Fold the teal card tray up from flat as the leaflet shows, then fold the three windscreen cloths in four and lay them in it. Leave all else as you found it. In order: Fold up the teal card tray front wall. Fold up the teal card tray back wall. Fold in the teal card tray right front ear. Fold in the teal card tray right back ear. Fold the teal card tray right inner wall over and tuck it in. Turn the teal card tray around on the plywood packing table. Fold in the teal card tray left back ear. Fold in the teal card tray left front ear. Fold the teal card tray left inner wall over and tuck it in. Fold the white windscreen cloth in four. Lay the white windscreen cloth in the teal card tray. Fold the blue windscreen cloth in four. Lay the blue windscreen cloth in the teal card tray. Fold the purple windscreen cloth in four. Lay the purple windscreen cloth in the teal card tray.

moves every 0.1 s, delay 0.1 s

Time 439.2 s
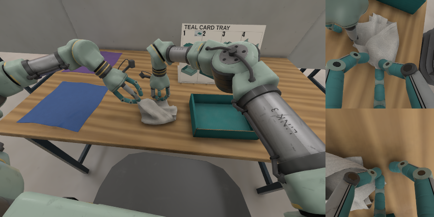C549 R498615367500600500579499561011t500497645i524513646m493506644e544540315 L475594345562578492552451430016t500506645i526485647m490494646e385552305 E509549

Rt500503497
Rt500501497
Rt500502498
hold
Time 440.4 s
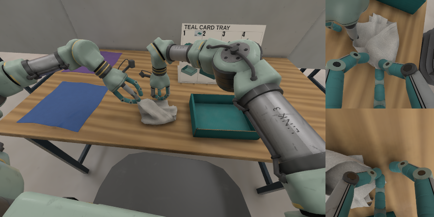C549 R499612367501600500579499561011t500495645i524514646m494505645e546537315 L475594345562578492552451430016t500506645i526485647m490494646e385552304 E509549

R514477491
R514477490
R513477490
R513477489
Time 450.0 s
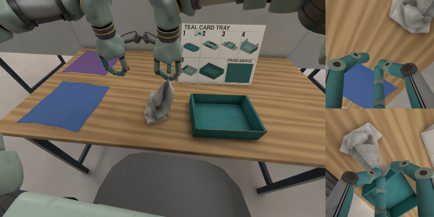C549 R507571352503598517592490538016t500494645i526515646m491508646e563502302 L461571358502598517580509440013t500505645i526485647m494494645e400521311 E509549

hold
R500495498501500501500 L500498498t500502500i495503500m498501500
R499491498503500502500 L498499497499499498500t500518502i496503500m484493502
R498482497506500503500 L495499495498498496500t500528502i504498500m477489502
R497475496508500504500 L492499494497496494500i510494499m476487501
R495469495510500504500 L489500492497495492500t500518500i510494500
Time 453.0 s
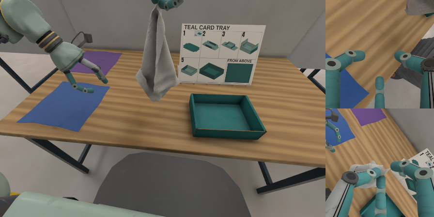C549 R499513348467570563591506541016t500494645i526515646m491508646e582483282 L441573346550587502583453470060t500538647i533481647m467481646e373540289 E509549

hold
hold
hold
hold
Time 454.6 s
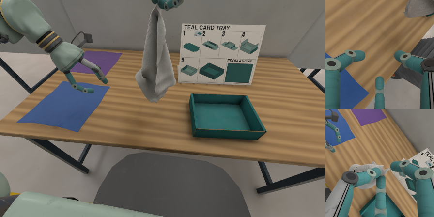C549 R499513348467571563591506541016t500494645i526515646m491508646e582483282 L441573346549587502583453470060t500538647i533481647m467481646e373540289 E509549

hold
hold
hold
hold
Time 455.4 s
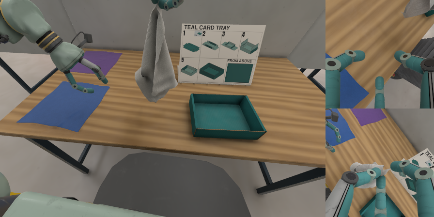C549 R499513348467571563591506541016t500494645i526515646m491508646e582483282 L441573346549587502583453470060t500538647i533481647m467481646e373540289 E509549

hold
hold
hold
hold
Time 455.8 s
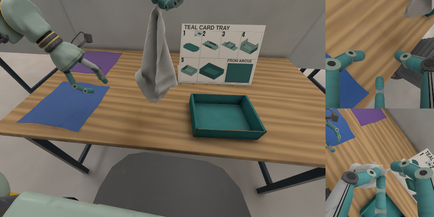C549 R499513348467571563591506541016t500494645i526515646m491508646e582483282 L441573346549587502583453470060t500538647i533481647m467481646e373540289 E509549

hold
hold
hold
hold
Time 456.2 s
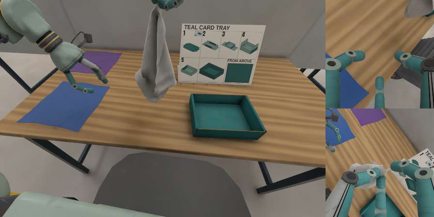C549 R499513348467571563591506541016t500494645i526515646m491508646e582483282 L441573346549587502583453470060t500538647i533481647m467481646e373540289 E509549

hold
hold
hold
hold
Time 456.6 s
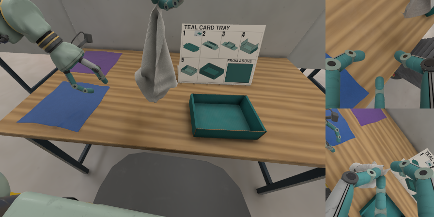C549 R499513348467571563591506541016t500494645i526515646m491508646e582483282 L441573346549587502583453470060t500538647i533481647m467481646e373540289 E509549

hold
hold
hold
hold
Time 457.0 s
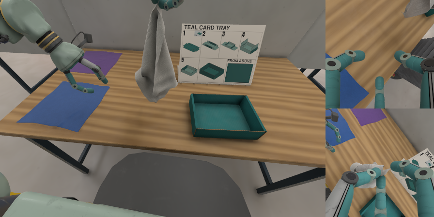C549 R499513348467571563591506541016t500494645i526515646m491508646e582483282 L441573346549587502583453470060t500538647i533481647m467481646e373540289 E509549

R500499499499501501500 L499498498500499500500
R498499498498503503500 L498498499499498501500
R494499498495506506500 L494498499498495502500
R490498498493508509500 L491498500497493504500
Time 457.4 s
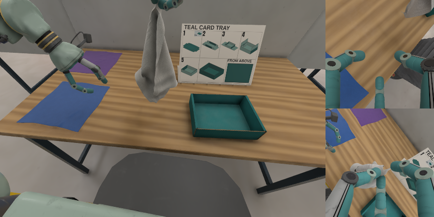C549 R499513348467571562592508539016t500494645i526515646m491508646e581483283 L440573346549587502584454471060t500538647i533481647m467481646e373540289 E509549

R487498498491510511500 L488498500496491505500
R485498498490511513500 L487498501496490505500
R485498498489511513500 L486499501496489505500
R484498498489511514500 L486499501496489506500
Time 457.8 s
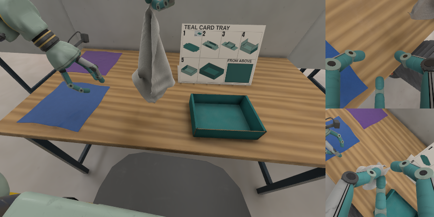C549 R494513348465573559593523527016t500494645i526515646m491508646e578484285 L436573347545589503588457482060t500538647i533481647m467481646e373539288 E509549

R484499498489511513500 L486498501496489506500
R485499498489512514500 L486498501495489506500
R485499498489512513500 L487498501495489506500
R485499498489512514500 L486498501495489506500
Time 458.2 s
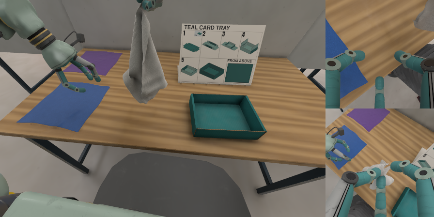C549 R489513347462575554592538513016t500494645i526515646m491508646e575485287 L432573347539592503592461494060t500538647i533481647m467481646e373538288 E509549

R485498498489512513500 L486498500495489506500
R485499498489511514500 L486498501496489506500
R485499498489511513500 L486498501496489506500
R485499499489511514500m508492495 L486498501496489506500
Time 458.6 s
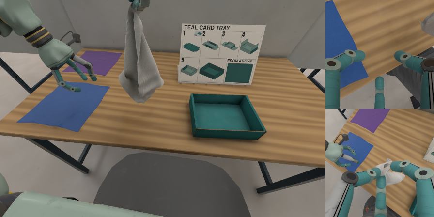C549 R484513347458575550586551497016t500494645i526515646m491508646e572487289 L427573348533594503594467507060t500538647i533481647m467481646e373537288 E509549

R485498499489512513500 L486498501496489506500
R485498499489512514500 L487498500496490505500
R484499499489512513500 L490498500496492504500
R485499499488512513500 L493499500497494503500
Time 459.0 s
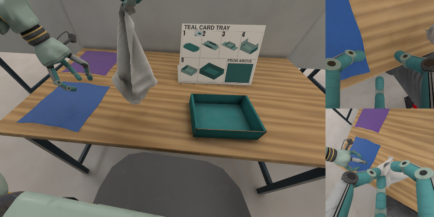C549 R479513347453575547577561480016t500494645i526515646m492508646e569488291 L423573348528596502594473518060t500538647i533481647m467481646e373536288 E509549

R484499499487512512500 L496499500
R483499499486511511500
R482500500486511510500 L500498499
R481500500486511509500
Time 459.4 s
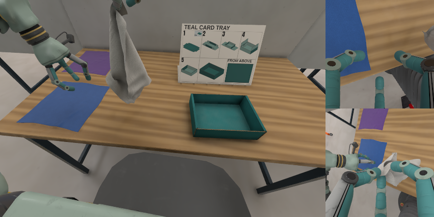C549 R474513347450575542566565462016t500494645i526515646m492508646e564490293 L422574348526597501594474522060t500538647i533481647m467481646e373536288 E509549

R480501500485512509500
R480502500485512509500
R480502500485512509500
R481503500485511509500
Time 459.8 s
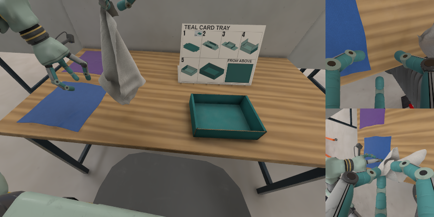C549 R467514347448577536554563445016t500494645i526515646m492508646e558491295 L422573348526597501594474522060t500538647i533481647m467481646e374536288 E509549

R483503500485511509500
R484504500485511509500
R486505500485512509500
R488506500485512509500
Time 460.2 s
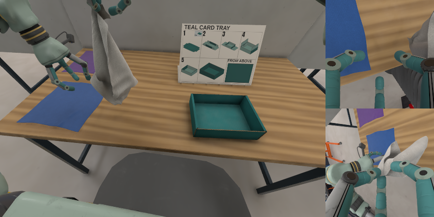C549 R462516348445578530542557429016t500494645i526515646m492509646e553494297 L422573348526597501594474521060t500538647i533481647m467481646e374536288 E509549

R491506500485512509500
R495507500486511508500
R501511499488508505500
R507515498490505502500
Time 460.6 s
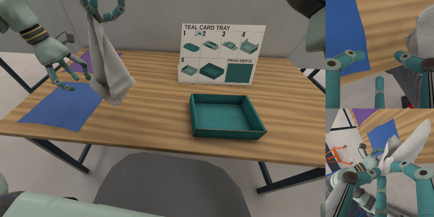C549 R459518348442577525528548417016t500494645i526515646m492509646e551496299 L422573348526597501594474521060t500538647i533481647m467481646e374536288 E509549

R514521497492502500500
R520527496492501499500
R524530496493500498500
R527531496493500498500
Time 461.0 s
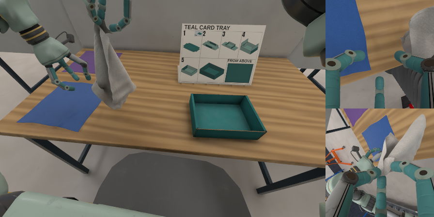C549 R464526347442579520527541413016t500494645i526515646m492509646e556500301 L422573348526597501594474521060t500538647i533481647m467481646e374536288 E509549

R527530495494500498500
R527528495496499497500
R527526495497499497500
R527524495498499496500
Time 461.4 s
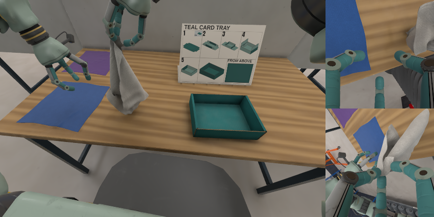C549 R472535346444582515528536411016t500494645i526515646m492509646e564504303 L422573348526597501594474521060t500538647i533481647m467481646e374536288 E509549

R528523495498500496500
R528522495498500496500
R529522494498500497500
R529521495498500497500
